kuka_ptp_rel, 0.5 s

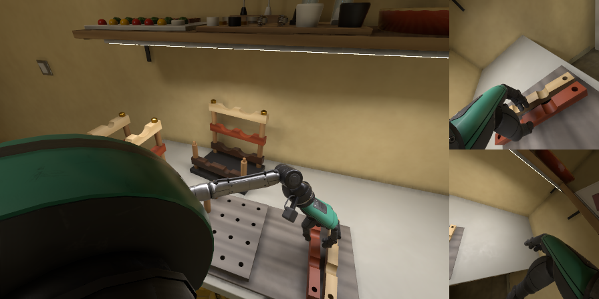R joints 73 28 -42 112 48 -116 54, 464 -92 423, 0 0 -100, 100 0 0, 96, tips 15 -12 123, 21 106 124, 4 106 125, -13 107 122, -28 104 102. L joints 19 47 -27 95 73 -60 -39, 473 231 72, 2 -2 -100, -59 81 -3, 28, tips 15 -25 124, 23 -68 125, 6 -69 126, -10 -40 65, -21 -39 59. Torso joints 388. Base. Head 56 33. Camera 58 73 617, 47 69 -55, 82 -57 -1

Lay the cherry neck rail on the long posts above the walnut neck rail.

L: PTP_REL {A1 0.52, A2 -1.01, A3 -0.89, A4 -0.72, A5 -0.47, A6 -0.08, A7 -0.73}
L: GRIP(28.5)
